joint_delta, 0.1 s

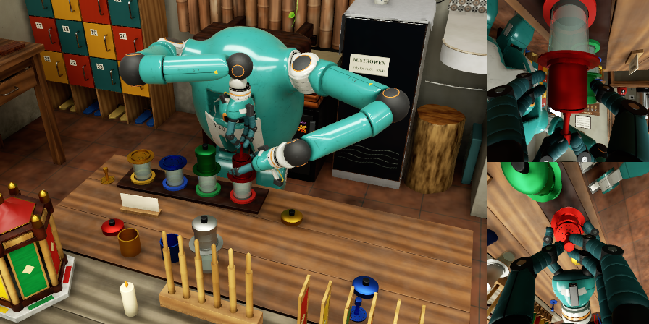R joints 129 25 -70 97 103 -95 -50, 370 108 966, 1 0 -100, -88 48 -1, 4, tips 0 -12 145, 12 10 147, -12 6 146. L joints 87 84 -71 116 -34 58 2, 371 112 887, -35 -77 -54, 91 -42 2, 65, tips 0 42 146, 12 -40 147, -12 -41 147. Torso joints 385. Base. Camera 1580 525 1723, -80 -27 -54, -31 95 -2

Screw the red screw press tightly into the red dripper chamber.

R491498495505491506502496t500511495i500488495m500493497 L500500500500500500501491t500495500i500505500m500505500
